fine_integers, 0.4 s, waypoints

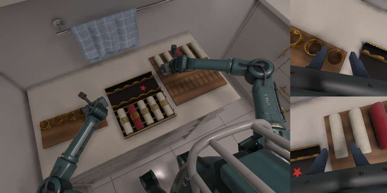R 649 -204 82, 57 -1 -82, -2 -100 0, 54. L 609 250 81, 63 10 -77, 16 -99 0, 55. Base. Camera 168 171 893, 40 -20 -90, -44 -90 0
64873,-20392,8234,29869,-222,9446,5441,60857,24953,8058,-28931,-2423,-10543,5517,0,0,0

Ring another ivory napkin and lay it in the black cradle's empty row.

64116,-20465,3269,29843,-245,9487,5441,60826,25347,2918,-28918,-2414,-10545,5517,-10,22,1
